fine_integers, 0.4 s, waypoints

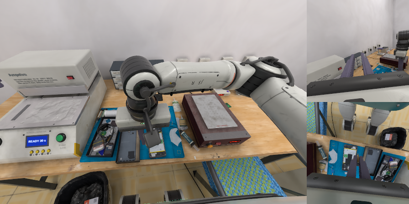R 310 5 129, 1 0 -100, -4 100 0, 9. L 377 345 354, 73 -68 1, -68 -73 0, 24. Base. Head -5 46. Camera 150 -7 487, 69 -6 -72, -9 -100 0
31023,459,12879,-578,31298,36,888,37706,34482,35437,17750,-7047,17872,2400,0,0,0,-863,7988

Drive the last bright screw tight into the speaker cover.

29372,-2079,12282,-13896,28033,14,0,37709,34490,35431,17757,-7042,17873,2400,-3,3,3,-863,7984
